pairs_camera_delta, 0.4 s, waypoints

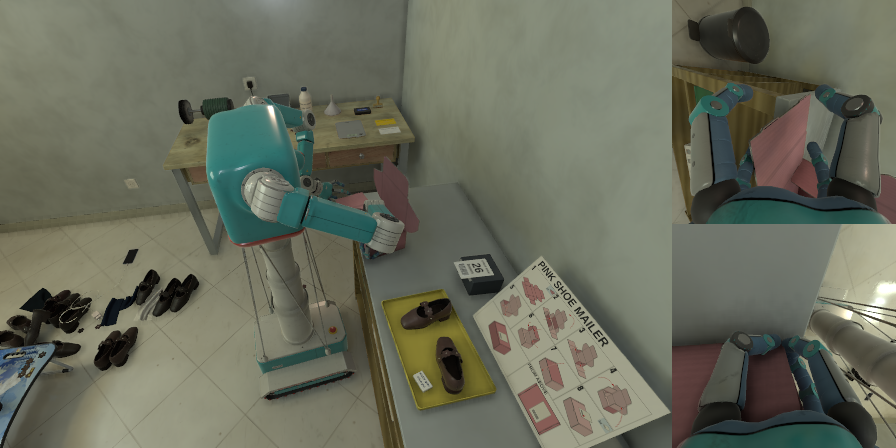R 132 125 1347, -2 83 55, -91 -25 33, 7, tips 0 -14 121, 5 0 122, 0 6 123, -12 0 120. L 26 -137 1646, 81 19 56, 9 -98 20, 88, tips 0 51 123, 51 0 123, 0 -51 123, -51 0 123. Base. Camera 1842, -6 -74 -67

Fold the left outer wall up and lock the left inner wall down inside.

R: position x=+0 y=+7 z=+4 rotation rx=-0.4 ry=-0.6 rz=+0.5 grip=-7 thumb thumb_x=+0 thumb_y=+12 thumb_z=-7 index index_x=-23 index_y=+0 index_z=-17 middle middle_x=+0 middle_y=-23 middle_z=-18 ring ring_x=+17 ring_y=+0 ring_z=-10 | L: position x=+0 y=-28 z=-29 rotation rx=-3.1 ry=+2.6 rz=+0.2 grip=+1 thumb thumb_x=+0 thumb_y=+0 thumb_z=+0 index index_x=+0 index_y=+0 index_z=+0 middle middle_x=+0 middle_y=+0 middle_z=+0 ring ring_x=+0 ring_y=+0 ring_z=+0 | base forward=+0 left=+0 turn_left=+0.0
